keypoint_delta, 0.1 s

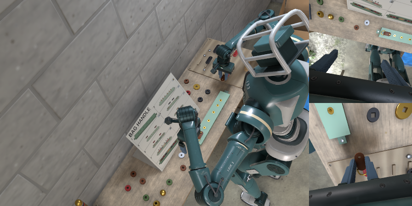R 130 1437 1130, -1 100 0, -85 -1 53, 23. L -69 1200 620, 0 100 0, 54 0 84, 110. Base. Camera 1493, -16 81 56, 98 19 0

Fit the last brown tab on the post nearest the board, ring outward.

R493500451481500511520501486 L500500500 B500500500
